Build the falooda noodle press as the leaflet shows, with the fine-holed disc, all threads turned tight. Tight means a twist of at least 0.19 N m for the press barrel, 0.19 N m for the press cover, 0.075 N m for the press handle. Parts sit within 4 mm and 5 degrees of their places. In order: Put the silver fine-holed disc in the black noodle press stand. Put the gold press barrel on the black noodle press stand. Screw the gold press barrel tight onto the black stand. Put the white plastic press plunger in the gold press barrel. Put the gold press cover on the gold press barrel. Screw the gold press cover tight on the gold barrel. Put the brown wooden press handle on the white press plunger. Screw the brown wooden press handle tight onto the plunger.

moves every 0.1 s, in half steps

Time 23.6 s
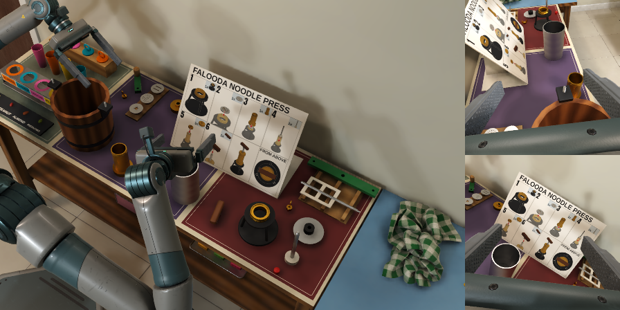C551 R473761479528547584595477482128e467789365 L404786564566555450443493418128e285788582

R496498498 L496498500
B500497499
B501490497
R500498498 L500498498 B502480494
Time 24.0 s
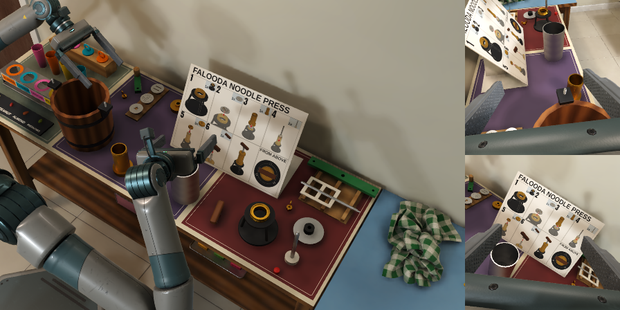C551 R474760477528547583595476481128e468790364 L406786563566555449443493418128e287788582

B503470491
B503460488
B504452485
B504445483
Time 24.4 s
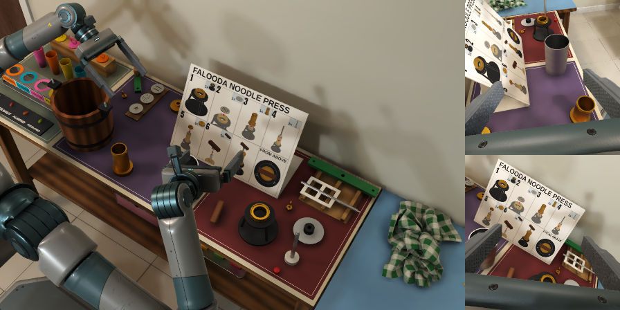C551 R493760462531547582595477477128e480789351 L428786551564555447440493420128e307788575

B504440482
B504436481
B505434479
B505432478
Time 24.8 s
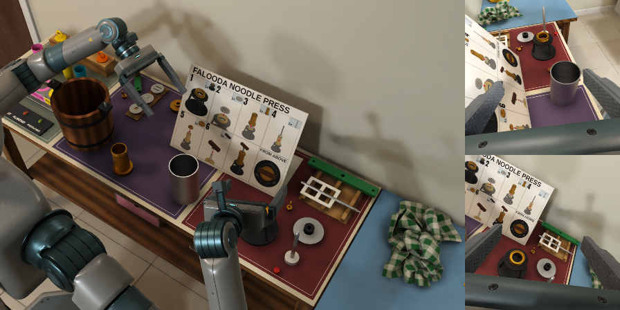C551 R519760438536547580593477472128e499789328 L460786530561555443435493424128e340788562

B505432479
B505434480
B505438481
B504443482
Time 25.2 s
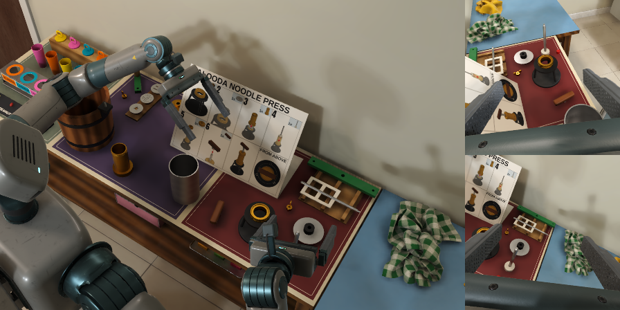C551 R542761415540547578591477467128e518789304 L487786510557556440431493428128e373788547

B504450484
B503457487
B503466489
B502475492
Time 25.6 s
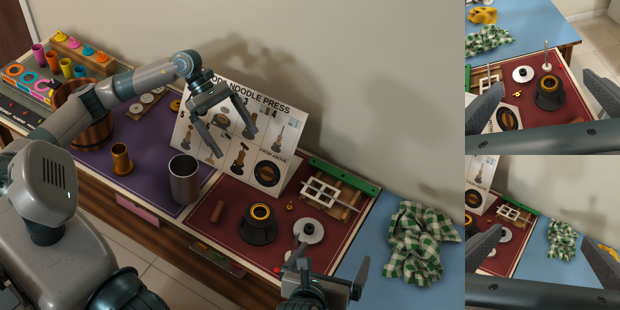C551 R559761395544547576590477463128e529789286 L508786493555556437428493431128e394788536

B502485495
L494498502
hold
hold
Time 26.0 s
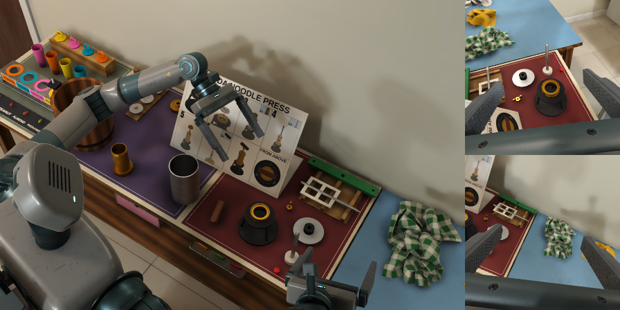C551 R561760393544547576590477462128e532789283 L511786491554556437428493431128e398788534

hold
hold
hold
hold
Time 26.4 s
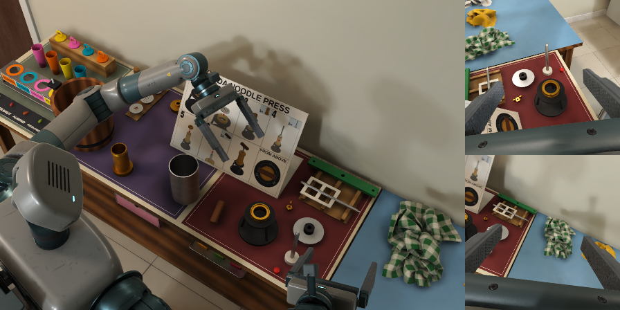C551 R561761393544547576590477462128e531790283 L511786491554556437428493431128e399788533

hold
L494498502
L486504508502500500500
L474510520506502500500
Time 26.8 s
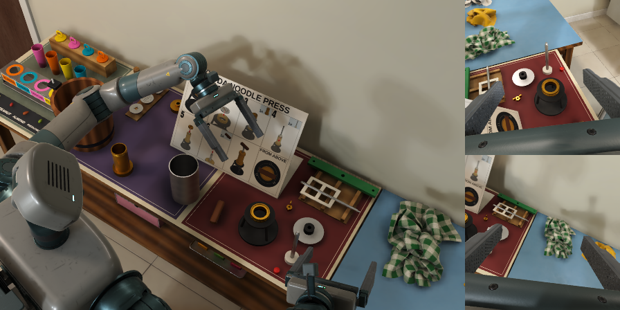C551 R561761393544547576590477462128e531789283 L510786491554556437428493431128e398788534

L450520542516504498500
L428528562524504498500
L410536578534506502500
L402540586542506504500
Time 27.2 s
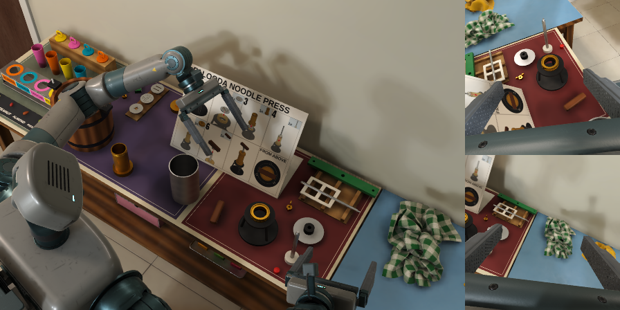C551 R560760393544547576590477462128e531789283 L497792503553565446426504433128e388787536

L398544592552508508500
L398544596560510512500
L398544600568510516500
L400542602572512520500
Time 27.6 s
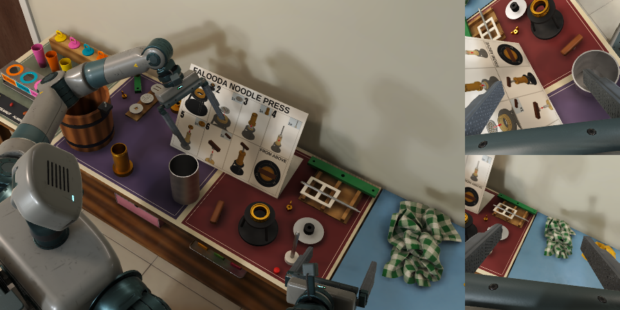C551 R561760393544547576590477462128e531789283 L479800520545585471421523443128e374780540

L400544604574512524500
L400542608574514526488
L402542610572514530500
L404540610568516530478
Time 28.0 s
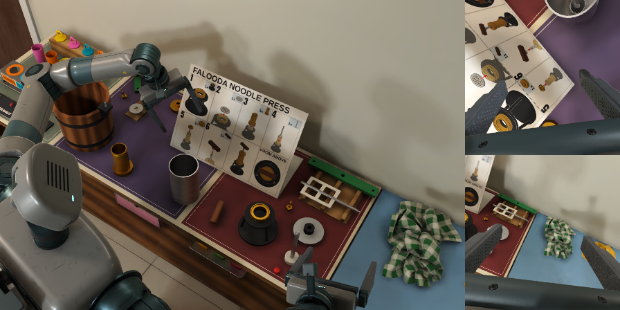C551 R560760393544547576590477462128e531789283 L462808540529595509412531463103e364774541

L410540606554518528500
L414542604540520524483
L420546602526522520500
L424550604516524516489
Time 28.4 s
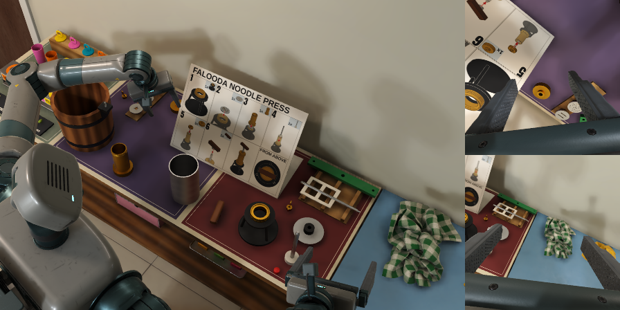C551 R560760393544547576590477462128e531789283 L447816558518594529405524482071e353772540

L430552604512524514500
L434554602508524514500
L440558600496524518500
L444560598482522522500
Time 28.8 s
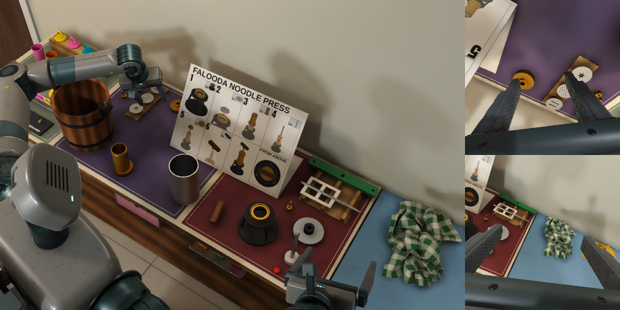C551 R560760393544547576590477462128e531789283 L436826577513595527401515497071e345773538

L452562596472520522500
L458564592468520522500
L468562588470518518500
L476558582474516512500
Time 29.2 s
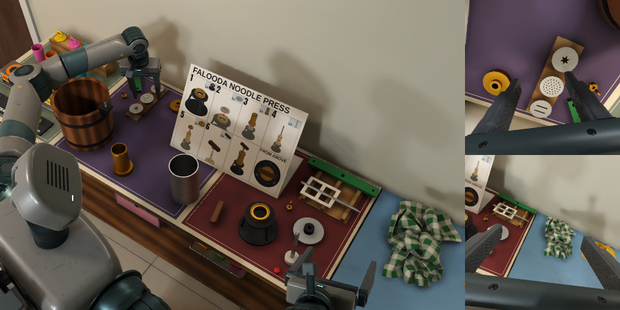C551 R560760393544547576590477462128e531789283 L428838594503600507400503507071e354774540

L484548566482512508500
L490536548490508506500
L496518528496504504500
L500506512
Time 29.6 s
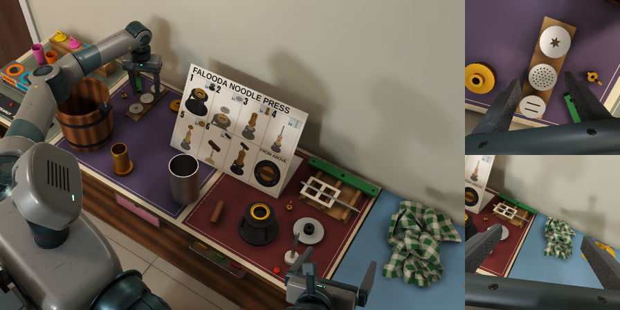C551 R560760393544547576590477462128e531789283 L426844602500600499401500512071e367775541

hold
hold
hold
hold
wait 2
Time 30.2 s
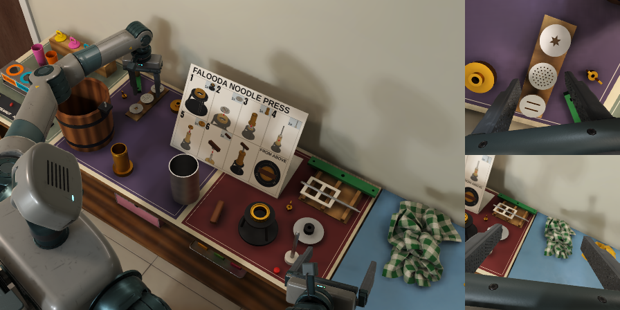C551 R560760393544547576590477462128e531789283 L427844602500600500401500512071e368775541

L498496498
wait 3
L498506496
L498516494
L496526494
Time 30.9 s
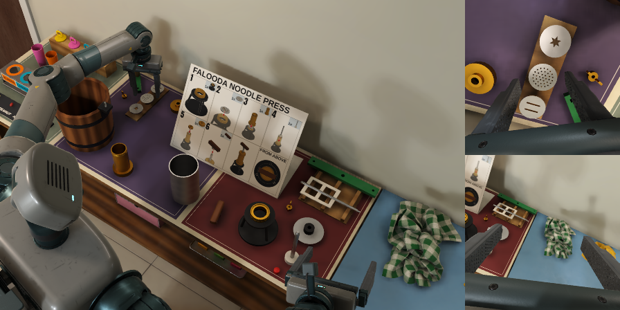C551 R560760393544547576590477462128e531789283 L427846602500600500401500512071e368776541

L496526496
L498516498
hold
L500500498
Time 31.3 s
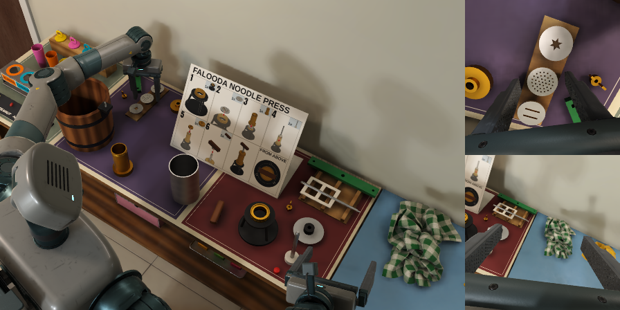C551 R560760393544547576590477462128e531789283 L426849602500600500401500512071e367777540

hold
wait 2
L496500498500500498472
hold
hold
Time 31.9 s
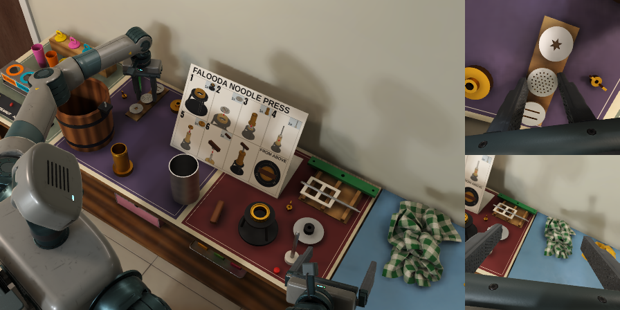C551 R560760393544547576590477462128e531789283 L426849602500600500401500512047e367777540

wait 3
L500496498
L498484498
L500466498
L500442496
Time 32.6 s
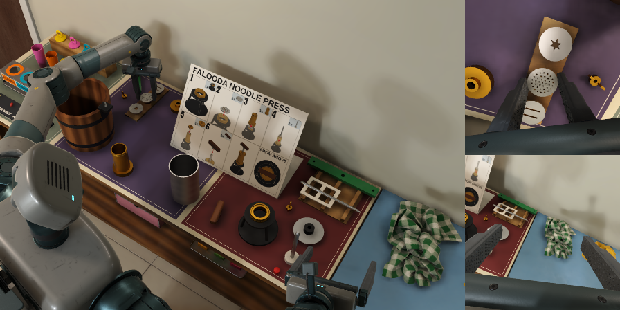C551 R560760393544547576590477462128e531789283 L426847601500600500401500512047e366777540

L502424486502500500500
L510420462508500498500
L520424434516500494500
L534434412524502490500
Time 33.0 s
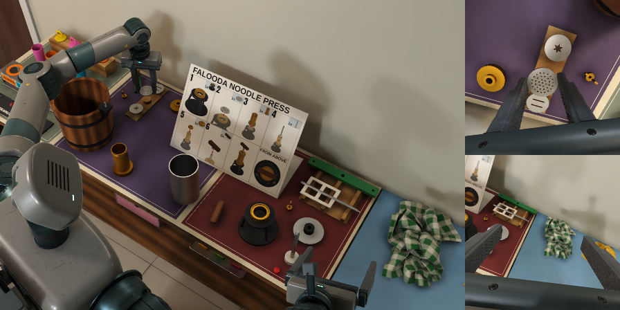C551 R560760393544547576590477462128e531789283 L428834596501600505401501511047e359772541

L544440400530502484500
L554448394532500480500
L562454392532500478500
L568458390522500482500
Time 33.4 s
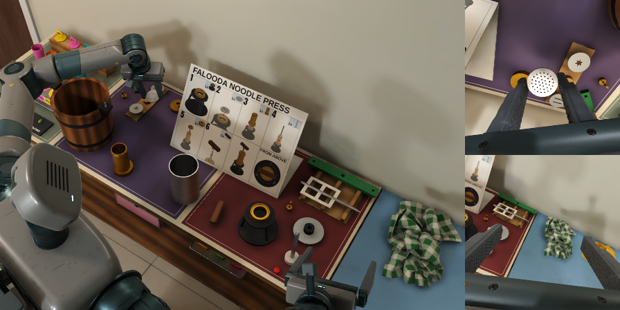C551 R560760393544547576590477462128e531789283 L437825578512596525401509513047e348771539

L570462388512502486500
L572466388502502490500
L574468388496502492500
L578470388492502492500
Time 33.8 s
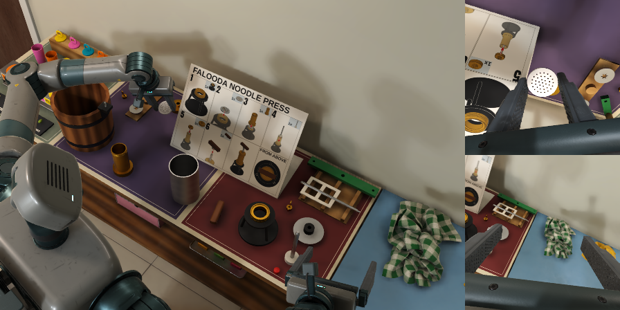C551 R560760393544547576590477462128e531789283 L450818559519594530402515514047e354772540

L580472390492502492500
L580476392492502492500
L582478394492502494500
L584480394492502494500
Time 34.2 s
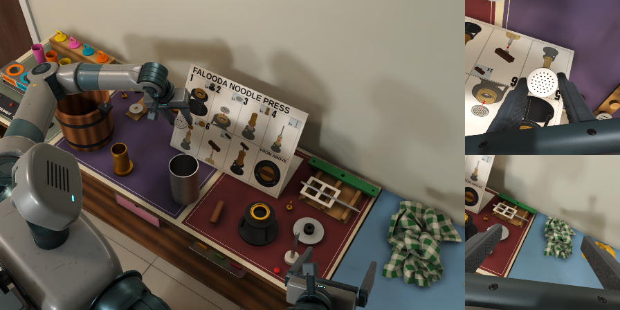C551 R560760393544547576590477462128e531789283 L465814539523594525403520514047e370773541

L588482394492502494500
L588486396494502492500
L590488398494502492500
L590492400492502492500
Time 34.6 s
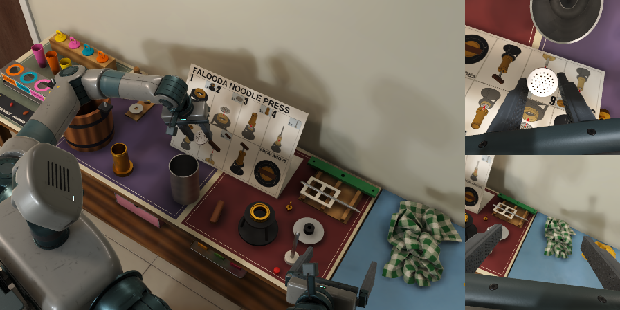C551 R561761393544547576590477462128e531789283 L481812521527594521404524514047e389774539

L590496400492502494500
L590502400492502494500
L590506400492502496500
L588514398488502506500e610480458
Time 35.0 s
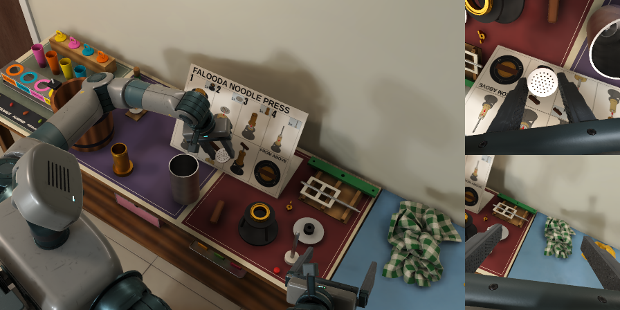C551 R561761393544547576590477462128e531789283 L498812503530594516405528514047e409776533

L582520398482502518500e618472448
L578526398480502530500e626462436
L572536398480502534500e628462424
L566542404486500532500
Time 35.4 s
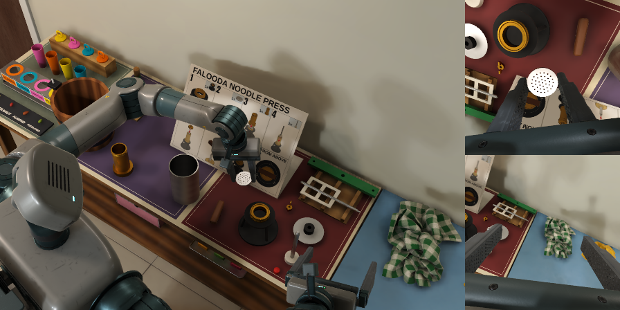C551 R561761393544547576590477462128e531789283 L513817485514599505402514512047e432770522

L556548410490500526500
L540544430494500518500
L524534452496500510500
L510518474
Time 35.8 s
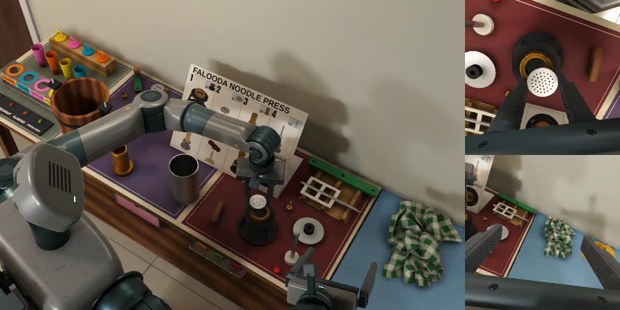C551 R561761393544547576590477462128e532789283 L522825471500600500401500512047e446770510

hold
L498500498
hold
hold
hold
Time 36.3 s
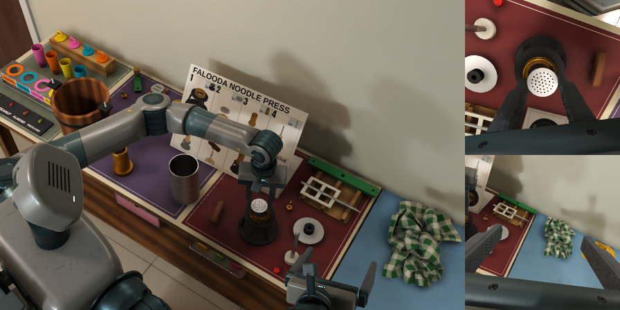C551 R561761393544547576590477462128e532789283 L523826470500600500401500512047e447771509

hold
L496496502
hold
hold
L496498500
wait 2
L500502492
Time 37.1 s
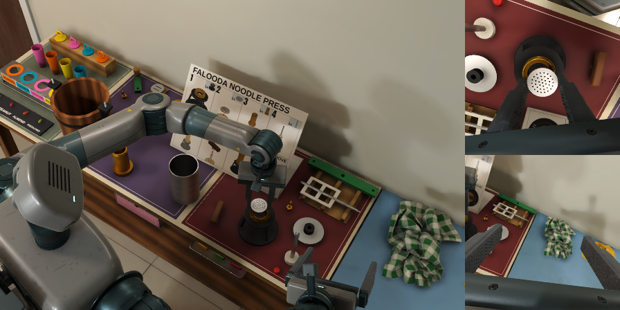C551 R561761393544547576590477462128e532789283 L522826470500600500401500512047e447771509

L502508486
L504516486
L502520490
L500518496
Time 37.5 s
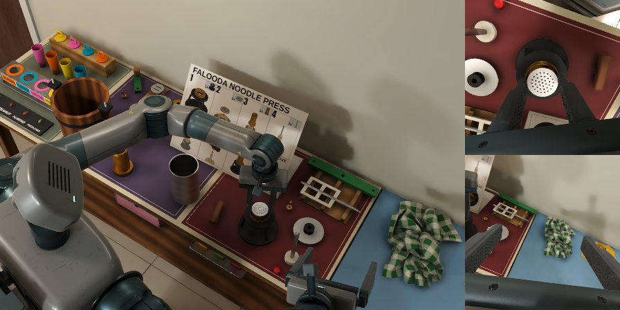C551 R561761393544547576590477462128e532789283 L523829468500600500401500512047e448772508

L498514500
hold
hold
R500512504 L496502500500500500514
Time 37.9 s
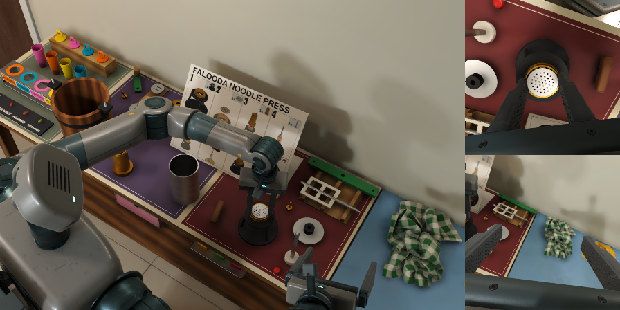C551 R561760393544547576590477462128e532789283 L523831468500600500401500512047e448773507

R502528514500498502500 L496498500
R502556532498494504500 L496486500
R498576550498492506500 L494464502500496498500
R488590566496490508500 L476442512502486490500
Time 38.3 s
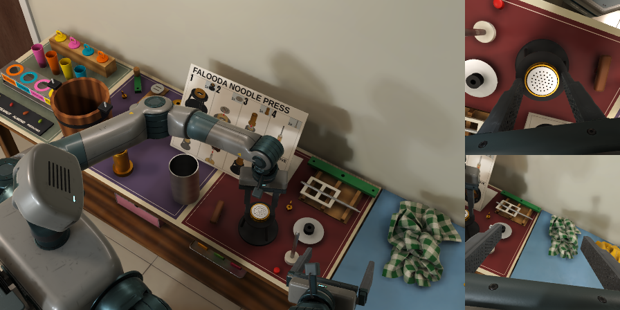C551 R561769398541549577591478465128e530793284 L523829468500600500401500511061e448772508

R474594580496488510500 L452426526504476482500
R460586590496484512500 L426424544504466472500
R448578594498484514500 L408430554504460466500e398498584
R444566590498484514500 L404444556504456464500
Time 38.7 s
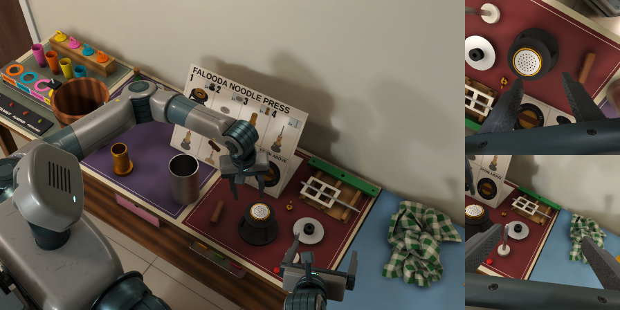C551 R556785413531553579595484473128e534790286 L513816475515599504401515493061e435768520

R442558584498486512500 L408456554504456466500
R438552582498486512497 L406464554500454472500
R430550586500484512500 L394468558496448482500e394474556
R420550592500482512497 L384470564492444492500e392464552
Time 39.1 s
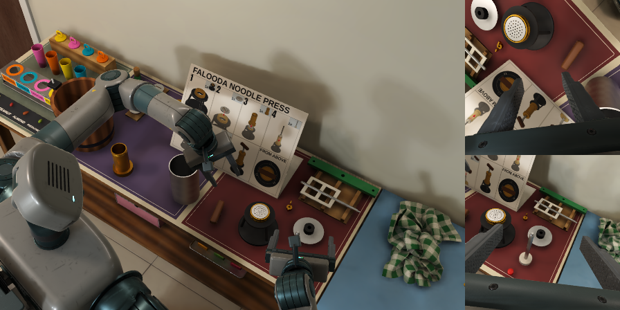C551 R546796428520556580598492482125e541793298 L496809484531594512412533466061e415769532

R414550594500484512500 L376476566488440498500e386464548
R412552590500486510500 L374482566486440498508e380474540
R412558584500488508500 L374488568488438498500e380482532
R422572574500492506500 L374494568488438498507e374494526
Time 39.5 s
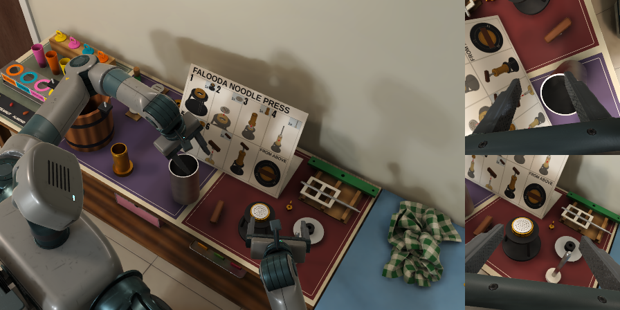C551 R531806445509557582600498491122e542810319 L474806496529594516432532434069e394763540

R436590562 L374502566490438498500e374504518
R458596552500498502497 L378510564490440498506e368508512
R482590548500500500497 L384514560488444496500e358506504
R498574546 L390520554480448494500
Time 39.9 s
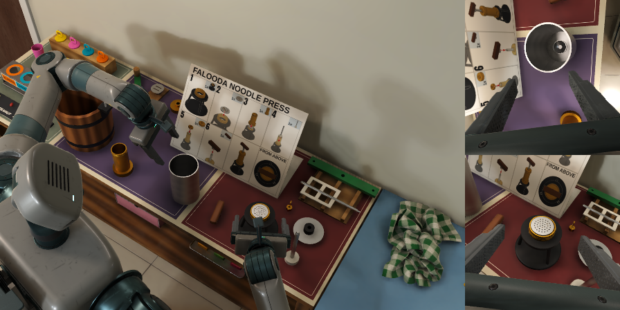C551 R522822455506557582600500493119e534825328 L453807508524595519461528412083e369764542

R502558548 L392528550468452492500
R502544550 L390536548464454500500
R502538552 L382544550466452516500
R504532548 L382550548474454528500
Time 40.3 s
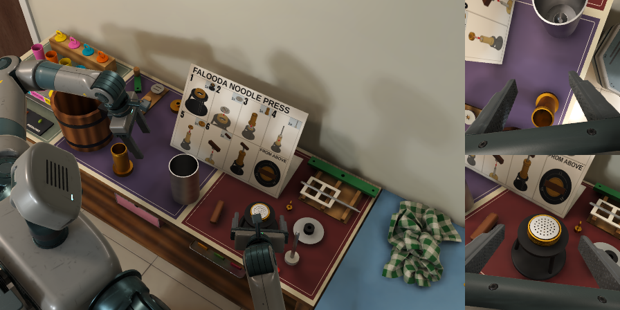C551 R523832465506557582600500493119e530831334 L433813517520598507490509401083e340766538

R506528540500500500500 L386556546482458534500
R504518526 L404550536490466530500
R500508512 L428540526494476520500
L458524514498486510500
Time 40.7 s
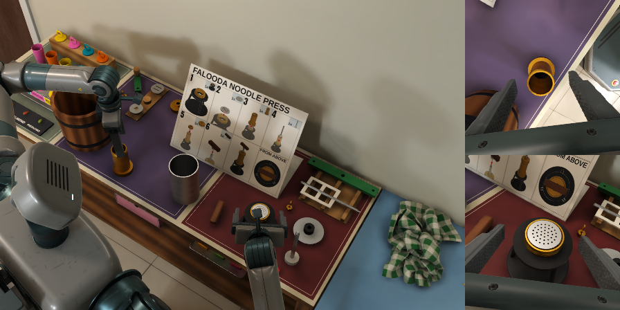C551 R523836471506557582600500493119e528834339 L415822524502600500512500401083e330766534

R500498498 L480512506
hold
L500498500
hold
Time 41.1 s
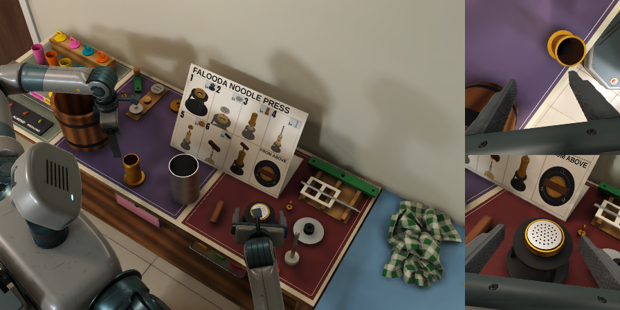C551 R523836471506557582600500493119e528834339 L412824525500600500514500401083e328766533

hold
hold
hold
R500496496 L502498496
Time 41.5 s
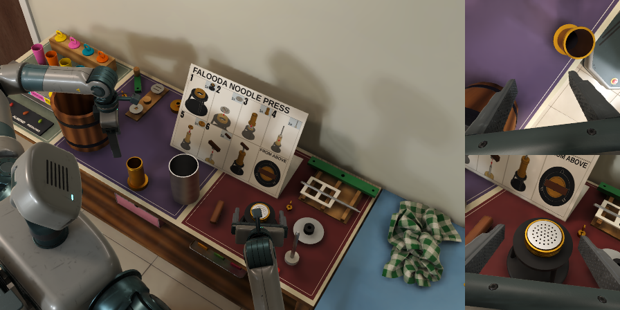C551 R523836471506557582600500493119e528834339 L412824525500600500514500401083e328766533

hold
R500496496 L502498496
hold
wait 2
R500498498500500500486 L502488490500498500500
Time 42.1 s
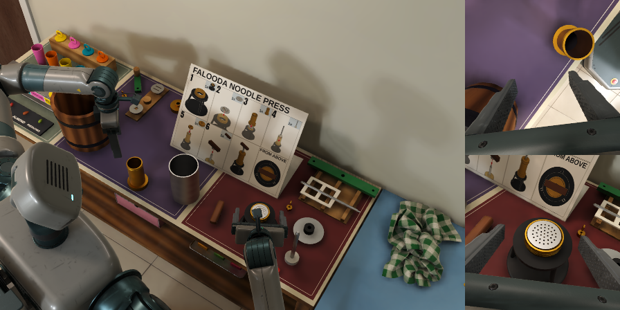C551 R523836470506557582600500493119e528834339 L413824525500600500514500401083e329766533

R502498498 L508480482500494500500
L526474462500486500500
R502498496500500500460 L544476442500476500500e564500524
R502500496500500500460 L558490432500468500500
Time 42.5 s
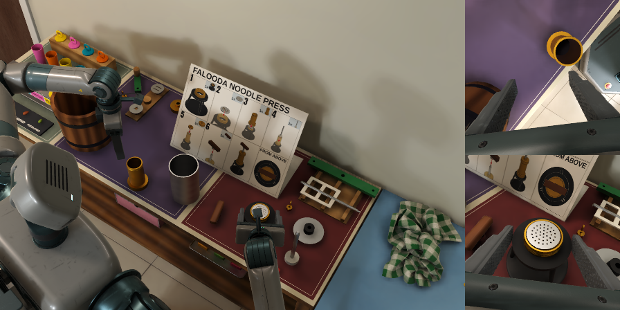C551 R524836470506557582600500492091e528834339 L417821520501600500522500402083e334766536

R500500496500500500490 L560506436500466502500
R500500498500500500490 L548520454500474500500
R500500498500500500490 L532524472500484500500
L514516486
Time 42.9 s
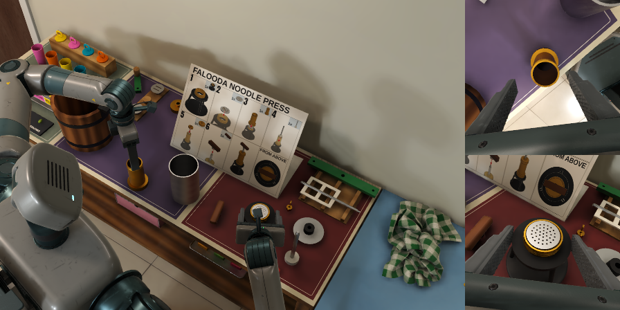C551 R524836470506557582600500492092e528834339 L426823511500600500538500408083e347769539

L506506494
hold
hold
hold
L500508500
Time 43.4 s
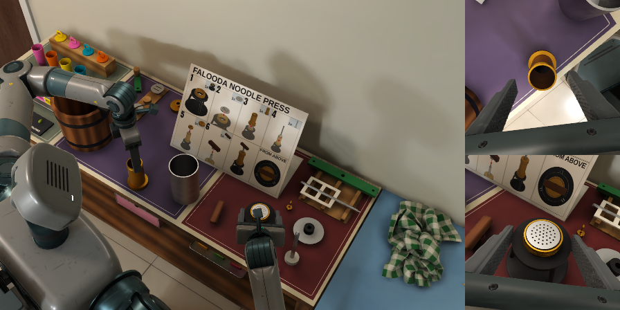C551 R524836470506557582600500493092e528834339 L427824511500600500539500408083e348770539

L500520500
L502536500
L502546498
L502544498
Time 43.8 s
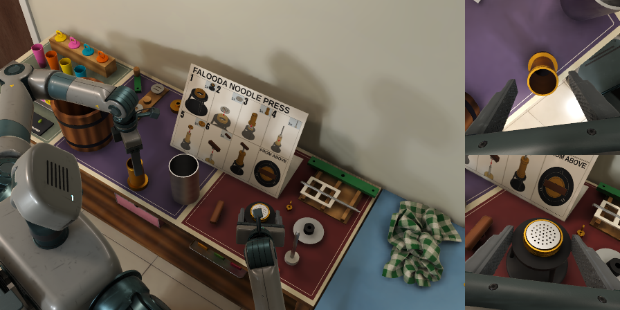C551 R524836470506557582600500493092e528834339 L427830511500600500539500408083e348773539

L500534498
L500518500
hold
hold
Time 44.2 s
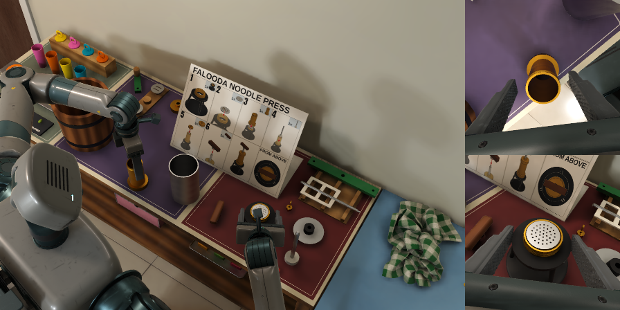C551 R524836470506557582600500493092e528834339 L427835511500600500539500408083e347775538

hold
L498498496
L498498494500500500460
L498500496500500500460
L500500498500500500460
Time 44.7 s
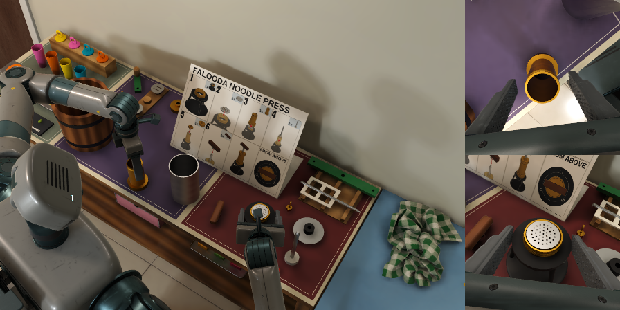C551 R524836470506557582600500493092e528834339 L427835511500600500539500408083e347775538

L500498498
hold
L500498498500500500460
L500498498500500500490
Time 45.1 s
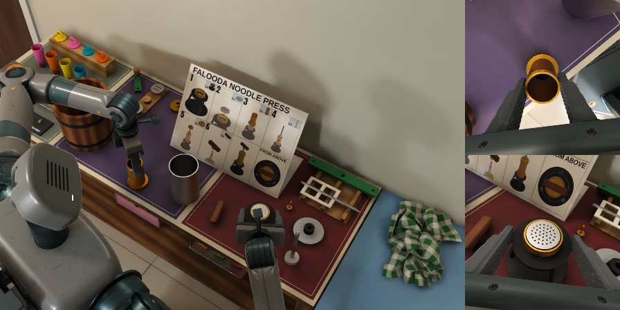C551 R524836470506557582600500492092e528834339 L427835511500600500539500408049e347775538

L500498498500500500490
L500498498500500500490
hold
L500496498
L500484498
L500466498
L498436494
L498412486
